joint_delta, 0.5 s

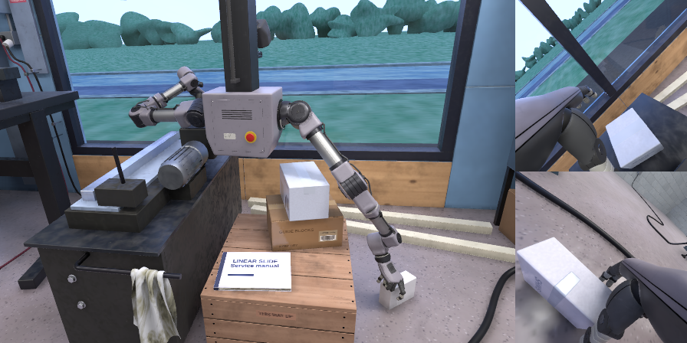R joints -28 40 38 -147 34 -72, -20 -626 95, 8 13 -99, -60 -79 -15, 92, tips 15 -7 124, 25 100 125, 5 100 125, -11 40 65, -27 38 59. L joints 27 81 132 80 -88 37, 434 409 764, -2 1 -100, -100 8 2, 96, tips 15 36 108, 29 -128 108, 5 -129 109, -19 -129 105, -44 -120 88. Torso joints 10. Base. Camera -1304 -468 1143, 88 29 -37, 29 -96 -4

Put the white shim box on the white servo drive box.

R478542570510563545502t500499500i500501500m500502500r500500501l500500500 L509483499493482498500t500500500i500500500m500499499r500500500l500498497
